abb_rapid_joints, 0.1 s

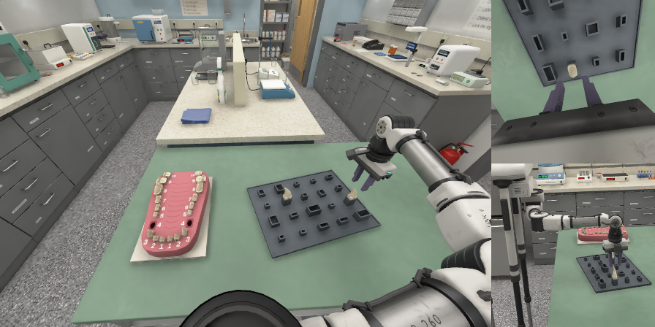R joints 84 95 -88 77 94 -93 -109, 666 -431 122, 1 0 -100, 98 21 1, 35. Torso joints 669. Base. Head -3 42. Camera 253 -5 608, 74 -5 -67, -6 -100 0
MoveAbsJ [84.1,94.8,-87.6,77.0,94.0,-93.1,-109.0], vmax, fine, tool0;
g_MoveTo 34.8;
Set_torso [669.4];
Set_base [0.0,0.0,0.0];
Set_head [-3.5,42.0];

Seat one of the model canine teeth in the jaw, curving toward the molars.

MoveAbsJ [84.2,92.4,-89.2,77.6,92.1,-90.9,-108.3], vmax, fine, tool0;
Set_head [-3.4,42.0];
